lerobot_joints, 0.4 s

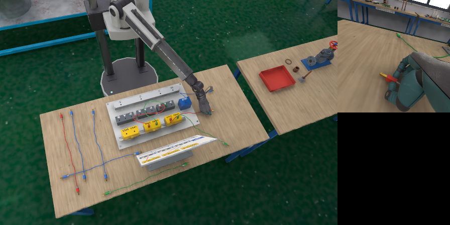R joints -28 71 271 -18 -27 62, 813 412 800, 13 42 -90, 98 -21 4, 0, tips 18 34 104, 20 58 103, 7 34 81, -8 30 73, -17 31 64. Torso joints 708. Base. Camera 1343 -264 2276, -38 23 -90, 36 93 9
{"j1.pos": -28.3, "j2.pos": 71.5, "j3.pos": 270.6, "j4.pos": -18.4, "j5.pos": -27.1, "j6.pos": 62.1, "grip.pos": 0, "thumb_x.pos": 18.3, "thumb_y.pos": 34.4, "thumb_z.pos": 104.0, "index_x.pos": 19.9, "index_y.pos": 57.5, "index_z.pos": 102.6, "middle_x.pos": 6.7, "middle_y.pos": 33.6, "middle_z.pos": 80.8, "ring_x.pos": -8.4, "ring_y.pos": 29.9, "ring_z.pos": 73.3, "little_x.pos": -16.7, "little_y.pos": 30.6, "little_z.pos": 64.3, "t1.pos": 708.2, "forward.pos": 0.0, "left.pos": 0.0, "turn_left.pos": 0.0}

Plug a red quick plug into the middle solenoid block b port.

{"j1.pos": -28.0, "j2.pos": 73.4, "j3.pos": 259.8, "j4.pos": -16.9, "j5.pos": -28.9, "j6.pos": 60.4, "grip.pos": 0, "thumb_x.pos": 17.3, "thumb_y.pos": 37.5, "thumb_z.pos": 102.3, "index_x.pos": 19.2, "index_y.pos": 54.5, "index_z.pos": 101.7, "middle_x.pos": 6.7, "middle_y.pos": 31.9, "middle_z.pos": 74.4, "ring_x.pos": -8.3, "ring_y.pos": 28.3, "ring_z.pos": 67.1, "little_x.pos": -15.7, "little_y.pos": 30.1, "little_z.pos": 60.4, "t1.pos": 708.2, "forward.pos": -0.1, "left.pos": 0.1, "turn_left.pos": 0.0}
